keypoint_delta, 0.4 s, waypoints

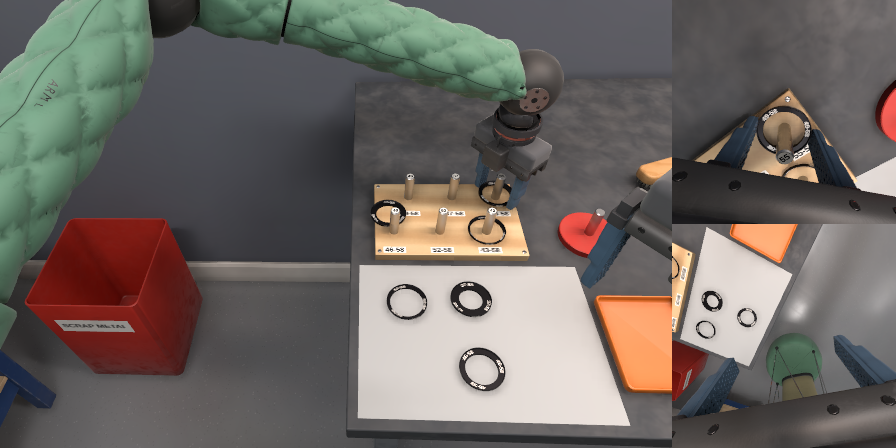R 238 332 181, 0 100 0, 60 0 -80, 110. L 251 589 580, 0 100 0, 60 0 -80, 59. Camera 1441, -3 75 66, 100 4 0

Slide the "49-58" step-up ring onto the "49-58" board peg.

R500500500500500500500500500 L499443500497500504503500496
